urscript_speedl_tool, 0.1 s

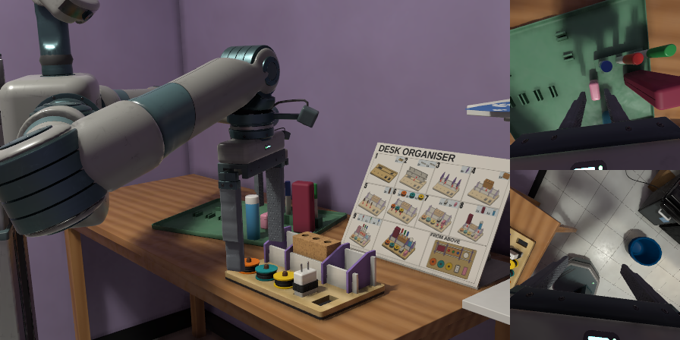R -9 297 894, 0 100 0, -44 0 -90, 128. L 18 470 1815, 0 100 0, 79 0 -62, 44. Base. Camera 1269, -1 20 98, 100 4 0

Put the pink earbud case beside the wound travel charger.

speedl(in_tool([0.000, 0.000, 0.000, 0.00, 0.00, 0.00]), a=5) # right
rq_move(0) # right
speedl(in_tool([-0.002, 0.000, 0.031, 0.00, 0.00, 0.00]), a=5) # left
rq_move(167) # left
set_base([0.000, 0.000, 0.00])
